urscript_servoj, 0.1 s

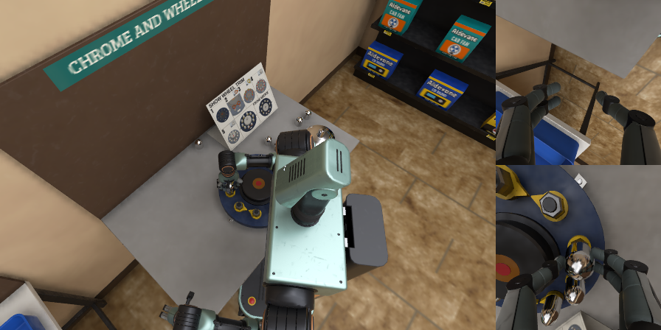R joints -20 25 123 23 -100 3, 308 -311 107, 0 0 -100, 98 18 0, 36, tips 0 -27 145, 12 26 146, -12 26 146. L joints -12 5 127 4 -94 -12, 413 251 161, 35 0 -94, -91 25 -33, 52, tips 0 35 146, 12 -34 146, -12 -34 146. Torso joints 847. Base. Camera 161 240 1292, 6 -50 -87, -99 -12 0
servoj([-0.3546, 0.4336, 2.1484, 0.4090, -1.7445, 0.0541]) # right
rq_move(182) # right
set_thumb([0.000, -0.027, 0.145]) # right
set_index([0.012, 0.026, 0.146]) # right
set_middle([-0.012, 0.026, 0.146]) # right
servoj([-0.2123, 0.0807, 2.2102, 0.0656, -1.6431, -0.2059]) # left
rq_move(150) # left
set_thumb([0.000, 0.035, 0.146]) # left
set_index([0.012, -0.034, 0.146]) # left
set_middle([-0.012, -0.034, 0.146]) # left
set_torso([0.847])
set_base([0.000, 0.000, 0.0000])

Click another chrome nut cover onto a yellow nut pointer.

servoj([-0.3600, 0.4048, 2.1118, 0.3786, -1.7099, 0.0253]) # right
rq_move(213) # right
set_thumb([0.000, -0.004, 0.137]) # right
set_index([0.012, 0.007, 0.140]) # right
set_middle([-0.012, 0.007, 0.140]) # right
rq_move(148) # left
set_thumb([0.000, 0.034, 0.146]) # left
set_index([0.012, -0.034, 0.147]) # left
set_base([0.000, 0.000, 0.0001])
